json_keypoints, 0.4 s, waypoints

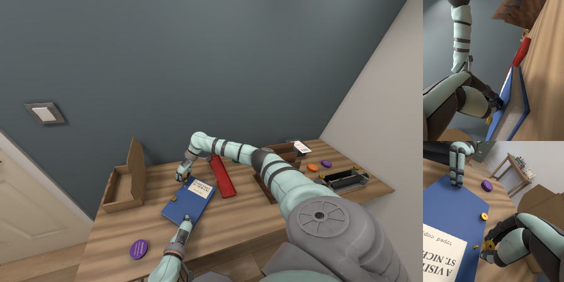R 510 -222 79, 1 0 -100, -10 100 0, 14, tips 13 24 104, 20 50 105, 5 51 105. L 353 -143 40, 63 -29 -72, -33 73 -59, 0, tips 10 -39 103, 18 -41 105, 3 -42 106. Base. Camera 108 -53 645, 62 -49 -61, -59 -81 5
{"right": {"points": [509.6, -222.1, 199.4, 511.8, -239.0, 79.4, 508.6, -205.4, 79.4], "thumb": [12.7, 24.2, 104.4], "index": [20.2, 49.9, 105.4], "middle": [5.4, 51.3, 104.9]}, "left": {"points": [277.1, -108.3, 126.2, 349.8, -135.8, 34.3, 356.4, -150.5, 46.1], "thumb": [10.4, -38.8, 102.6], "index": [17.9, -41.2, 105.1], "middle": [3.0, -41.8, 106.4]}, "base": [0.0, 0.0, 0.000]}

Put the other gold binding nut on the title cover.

{"right": {"points": [505.1, -218.3, 197.9, 507.0, -228.2, 77.9, 504.1, -208.4, 77.9], "thumb": [14.7, 44.0, 97.6], "index": [18.1, 39.2, 101.5], "middle": [4.9, 41.7, 100.9]}, "left": {"points": [278.4, -108.4, 122.1, 350.8, -135.2, 29.7, 357.6, -149.9, 41.4], "thumb": [13.0, -40.8, 102.3], "index": [17.3, -35.3, 103.1], "middle": [3.8, -37.0, 103.7]}, "base": [-0.1, -0.1, 0.000]}
